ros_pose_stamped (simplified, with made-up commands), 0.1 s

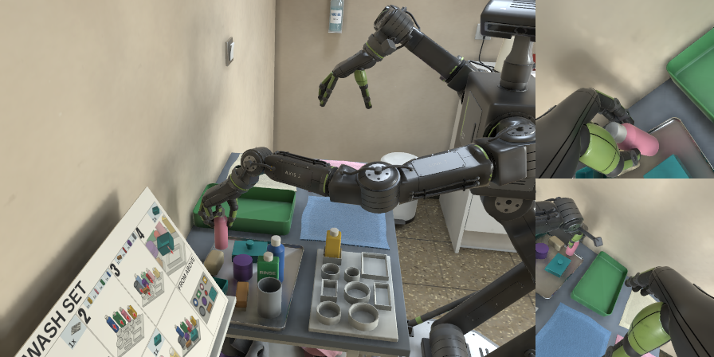R 426 26 393, 0 0 -100, 100 0 0, 96, tips 15 -12 123, 21 106 124, 4 106 125, -13 107 122, -28 104 102. L 725 208 106, 0 0 -100, -100 1 0, 28, tips 15 -23 124, 24 -66 125, 6 -66 125, -10 -41 57, -21 -40 52. Base. Camera 422 1255 818, 15 -87 -47, -99 -17 1
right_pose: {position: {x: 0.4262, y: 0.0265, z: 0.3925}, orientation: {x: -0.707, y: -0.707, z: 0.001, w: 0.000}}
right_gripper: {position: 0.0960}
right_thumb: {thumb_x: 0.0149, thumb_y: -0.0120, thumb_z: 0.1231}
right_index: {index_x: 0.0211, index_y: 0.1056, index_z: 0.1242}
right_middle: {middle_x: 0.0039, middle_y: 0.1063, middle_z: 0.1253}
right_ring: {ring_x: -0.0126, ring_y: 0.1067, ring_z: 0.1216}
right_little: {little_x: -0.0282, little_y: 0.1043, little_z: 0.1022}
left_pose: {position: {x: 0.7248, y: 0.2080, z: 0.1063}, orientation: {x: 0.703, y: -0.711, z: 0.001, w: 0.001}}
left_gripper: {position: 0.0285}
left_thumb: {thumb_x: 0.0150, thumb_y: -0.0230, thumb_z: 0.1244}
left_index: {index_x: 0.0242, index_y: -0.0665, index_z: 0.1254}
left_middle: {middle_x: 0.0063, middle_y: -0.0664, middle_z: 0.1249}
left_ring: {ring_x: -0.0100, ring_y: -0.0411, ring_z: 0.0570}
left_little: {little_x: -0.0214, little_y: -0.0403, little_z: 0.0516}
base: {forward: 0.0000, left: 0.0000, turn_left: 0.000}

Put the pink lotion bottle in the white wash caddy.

right_pose: {position: {x: 0.4261, y: 0.0264, z: 0.3926}, orientation: {x: -0.707, y: -0.707, z: 0.002, w: 0.000}}
left_pose: {position: {x: 0.7227, y: 0.2078, z: 0.1329}, orientation: {x: 0.703, y: -0.711, z: 0.001, w: 0.002}}
left_gripper: {position: 0.0135}
left_thumb: {thumb_x: 0.0162, thumb_y: -0.0377, thumb_z: 0.1208}
left_index: {index_x: 0.0230, index_y: -0.0584, index_z: 0.1235}
left_middle: {middle_x: 0.0061, middle_y: -0.0593, middle_z: 0.1225}
left_ring: {ring_x: -0.0106, ring_y: -0.0416, ring_z: 0.0566}
left_little: {little_x: -0.0210, little_y: -0.0402, little_z: 0.0516}
base: {forward: 0.0000, left: -0.0002, turn_left: 0.000}
